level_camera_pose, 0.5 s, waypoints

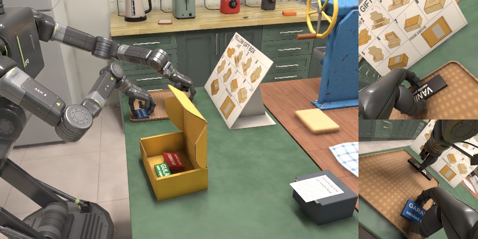R -177 668 1262, 0 100 0, 96 0 28, 41, tips 15 18 124, 24 74 125, 6 75 125, -9 40 60, -20 40 54. L 2 667 1367, 0 100 0, -98 0 -20, 31, tips 15 -23 124, 23 -69 126, 6 -70 125, -9 -40 58, -21 -40 53. Base. Camera 688, -1 49 87, 100 3 0
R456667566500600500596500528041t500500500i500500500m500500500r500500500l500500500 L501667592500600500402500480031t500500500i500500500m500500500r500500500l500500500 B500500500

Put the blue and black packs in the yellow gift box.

R456659566500600500594500534027t501510498i499495500m500495498r500501496l500500497 L501659592500600500400500493016t501489498i500506498m500504499r499499499l500499499
